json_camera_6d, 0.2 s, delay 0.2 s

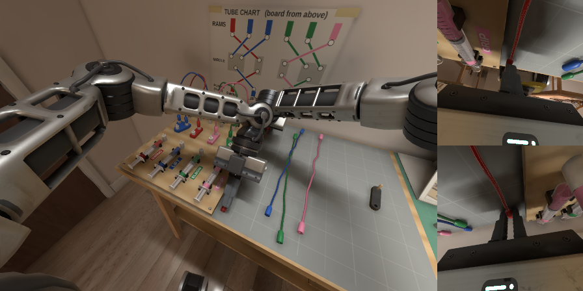R 195 -73 614, 31 18 93, -87 -34 36, 12. L 21 132 376, -30 95 9, 89 31 -34, 0. Base. Head 13 43. Camera 380, 0 -73 -68
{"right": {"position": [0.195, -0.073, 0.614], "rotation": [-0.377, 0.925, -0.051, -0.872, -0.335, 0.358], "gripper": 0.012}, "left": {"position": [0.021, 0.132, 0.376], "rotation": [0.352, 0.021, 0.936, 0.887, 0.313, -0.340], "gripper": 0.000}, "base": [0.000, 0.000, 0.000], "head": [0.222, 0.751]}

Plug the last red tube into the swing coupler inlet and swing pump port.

{"right": {"position": [0.196, -0.071, 0.616], "rotation": [-0.378, 0.924, -0.055, -0.870, -0.334, 0.362], "gripper": 0.000}, "left": {"position": [0.018, 0.125, 0.366], "rotation": [0.358, -0.052, 0.932, 0.891, 0.318, -0.324], "gripper": 0.024}, "base": [0.000, 0.000, 0.000], "head": [0.221, 0.750]}
